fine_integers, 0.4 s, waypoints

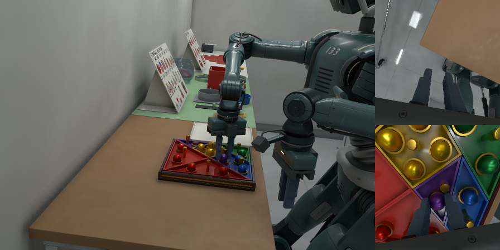R 380 15 49, 0 0 -100, -92 -39 0, 24. L 244 395 121, 0 0 -100, 24 -97 0, 20. Base. Camera 401 1148 517, 8 -94 -32, -99 -11 8
37984,1535,4897,26158,-17353,-45,2425,24423,39486,12149,31156,3756,-74,2007,0,0,0

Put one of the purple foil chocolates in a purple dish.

37953,1629,4397,26160,-17378,-37,2181,24395,39507,12141,31157,3753,-72,2007,13,-1,0
